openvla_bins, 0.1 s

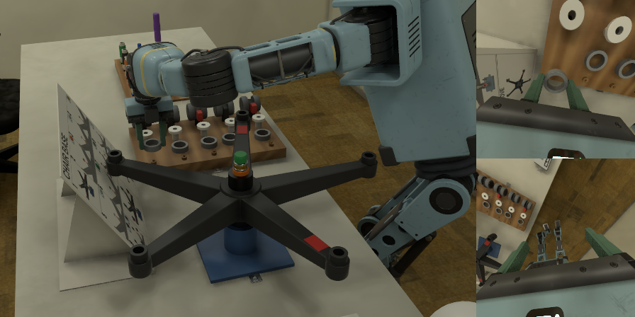R 175 -576 1632, 0 86 52, 51 -44 73, 110. L -217 -41 1508, 1 86 51, 95 -16 26, 44. Base. Camera 803, 0 -86 -52

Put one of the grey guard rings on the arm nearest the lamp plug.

128 128 128 128 128 128 255 132 128 109 128 128 128 88 128 128 128
